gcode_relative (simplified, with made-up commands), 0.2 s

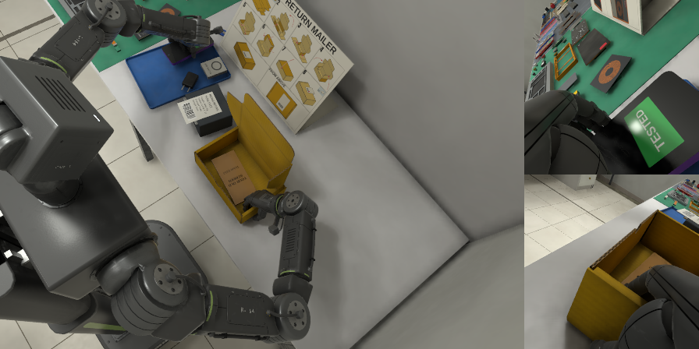R 396 -116 775, -28 -3 -96, -12 99 0, 17, tips 13 24 105, 17 54 106, 3 54 105, -11 55 102, -23 56 92. L 558 463 796, 0 1 -100, 0 -100 -1, 69, tips 14 1 106, 17 -80 106, 3 -82 106, -11 -82 102, -23 -78 90. Base. Camera 121 -323 1934, 30 23 -93, 79 -60 11

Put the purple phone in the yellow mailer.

T1 G91 G1 X-0.3 Y-0.1 Z0.2 A0.0 B0.0 C0.0 S17.3
T2 G91 G1 X-0.4 Y0.0 Z3.1 A0.0 B0.0 C0.0 S54.6
T2 M100 (thumb) -1.6 -0.4 -0.5
